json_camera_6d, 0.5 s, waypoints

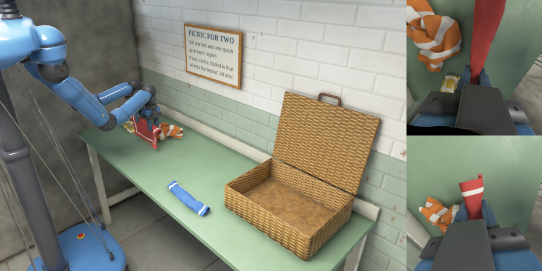R -289 -46 1831, 3 88 47, -75 33 -57, 34. L -390 -99 1934, 3 88 47, -75 33 -57, 21. Base. Camera 1772, -3 -88 -47
{"right": {"position": [-0.289, -0.046, 1.831], "rotation": [0.656, 0.337, -0.676, -0.755, 0.326, -0.569], "gripper": 0.034}, "left": {"position": [-0.390, -0.099, 1.934], "rotation": [0.662, 0.336, -0.670, -0.749, 0.333, -0.572], "gripper": 0.021}, "base": [0.000, 0.000, 0.000]}

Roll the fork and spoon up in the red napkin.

{"right": {"position": [-0.289, -0.046, 1.830], "rotation": [0.657, 0.336, -0.675, -0.754, 0.326, -0.571], "gripper": 0.032}, "left": {"position": [-0.390, -0.099, 1.933], "rotation": [0.662, 0.336, -0.670, -0.749, 0.334, -0.573], "gripper": 0.019}, "base": [0.000, 0.000, 0.000]}
